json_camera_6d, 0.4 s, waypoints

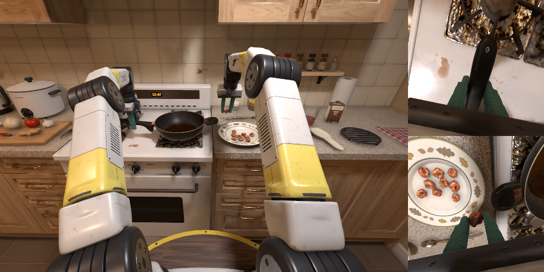R 116 -136 949, -3 63 77, -100 2 -5, 29. L -360 -58 949, -5 77 63, -4 -64 77, 29. Camera 516, 0 -86 -51
{"right": {"position": [0.116, -0.136, 0.949], "rotation": [0.047, 0.774, -0.631, -0.999, 0.020, -0.051], "gripper": 0.029}, "left": {"position": [-0.360, -0.058, 0.949], "rotation": [-0.998, -0.016, -0.061, -0.037, -0.636, 0.770], "gripper": 0.029}}

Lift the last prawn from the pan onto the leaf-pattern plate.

{"right": {"position": [0.205, -0.116, 0.985], "rotation": [-0.062, 0.776, -0.628, -0.998, -0.035, 0.055], "gripper": 0.025}, "left": {"position": [-0.360, -0.058, 0.949], "rotation": [-0.998, -0.016, -0.061, -0.037, -0.635, 0.771], "gripper": 0.025}}
